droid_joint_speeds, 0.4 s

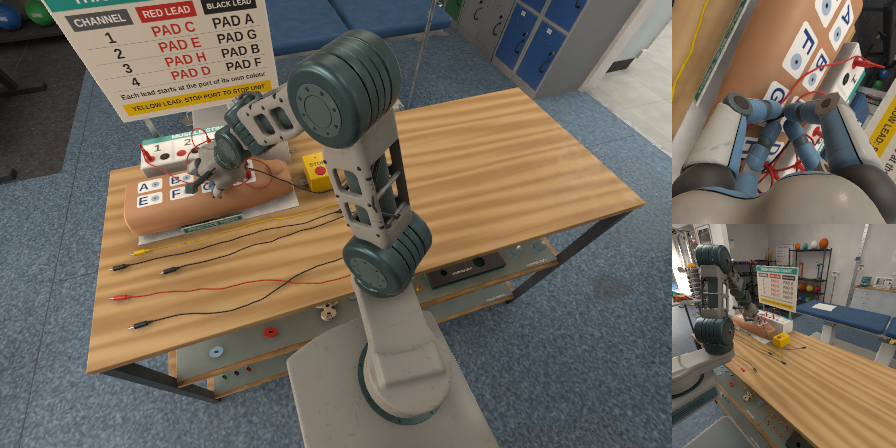R joints 6 -41 13 123 -2 4 43, 617 266 943, 51 39 -77, 86 -22 45, 10, tips 0 -17 157, 14 0 154, 0 12 154, -18 0 156. Torso joints 566. Base. Head -18 56. Camera 8 141 1527, 53 -17 -83, -31 -95 0

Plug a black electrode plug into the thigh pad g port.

[-0.01, 0.01, -0.12, -0.06, -0.01, 0.18, 0.00, 0.94, 0.000, -0.003, 0.001, 0.004, 0.000, 0.003, 0.000, 0.007, 0.003, -0.005, 0.000, 0.003, 0.000, 0.000, 0.000, 0.000, 0.00, 0.00]
